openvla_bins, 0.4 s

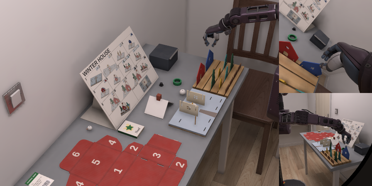R 347 -240 1999, -2 76 65, -88 -32 34, 14, tips 13 26 104, 20 52 106, 5 52 105, -8 34 56, -18 33 50. Base. Camera 1242, -5 -78 -63

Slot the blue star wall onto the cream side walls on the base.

129 135 137 127 128 128 45 128 128 128 128 128 128 128 128 128 128 128 128 128 128 128 128 128 128
